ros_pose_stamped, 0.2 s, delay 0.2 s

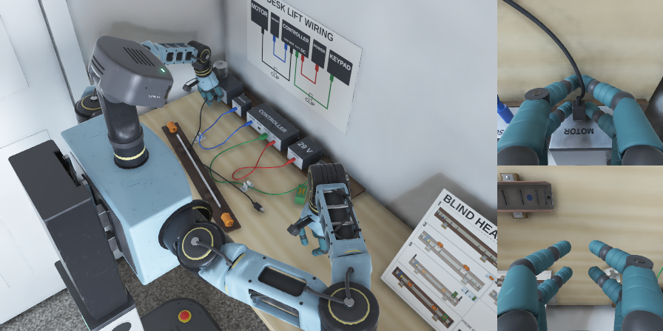R 353 -248 194, 1 0 -100, 0 100 0, 20, tips 19 -18 131, 19 18 131, -19 18 131, -19 -18 131. L 567 522 33, 20 0 -98, 3 100 1, 0, tips 19 4 131, 19 -5 133, -19 -14 131, -19 11 130. Base. Camera -169 -679 1142, 42 55 -72, 80 -60 0
right_pose: {position: {x: 0.3529, y: -0.2483, z: 0.1940}, orientation: {x: -0.001, y: 1.000, z: 0.000, w: 0.003}}
right_gripper: {position: 0.0195}
right_thumb: {thumb_x: 0.0185, thumb_y: -0.0178, thumb_z: 0.1310}
right_index: {index_x: 0.0186, index_y: 0.0179, index_z: 0.1311}
right_middle: {middle_x: -0.0186, middle_y: 0.0183, middle_z: 0.1311}
right_ring: {ring_x: -0.0186, ring_y: -0.0177, ring_z: 0.1311}
left_pose: {position: {x: 0.5668, y: 0.5222, z: 0.0334}, orientation: {x: 0.016, y: 0.995, z: 0.002, w: 0.099}}
left_gripper: {position: 0.0000}
left_thumb: {thumb_x: 0.0186, thumb_y: 0.0041, thumb_z: 0.1309}
left_index: {index_x: 0.0186, index_y: -0.0050, index_z: 0.1326}
left_middle: {middle_x: -0.0186, middle_y: -0.0141, middle_z: 0.1309}
left_ring: {ring_x: -0.0186, ring_y: 0.0113, ring_z: 0.1297}
base: {forward: 0.0000, left: 0.0000, turn_left: 0.000}

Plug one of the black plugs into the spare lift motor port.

right_pose: {position: {x: 0.3542, y: -0.2483, z: 0.1935}, orientation: {x: -0.001, y: 1.000, z: 0.000, w: 0.002}}
right_gripper: {position: 0.0198}
right_index: {index_x: 0.0186, index_y: 0.0177, index_z: 0.1315}
right_middle: {middle_x: -0.0186, middle_y: 0.0174, middle_z: 0.1315}
right_ring: {ring_x: -0.0186, ring_y: -0.0174, ring_z: 0.1313}
left_pose: {position: {x: 0.5757, y: 0.5217, z: 0.0343}, orientation: {x: 0.014, y: 0.995, z: 0.002, w: 0.103}}
left_thumb: {thumb_x: 0.0186, thumb_y: -0.0203, thumb_z: 0.1154}
left_index: {index_x: 0.0186, index_y: 0.0338, index_z: 0.1018}
left_middle: {middle_x: -0.0186, middle_y: 0.0214, middle_z: 0.1079}
left_ring: {ring_x: -0.0186, ring_y: -0.0210, ring_z: 0.1088}
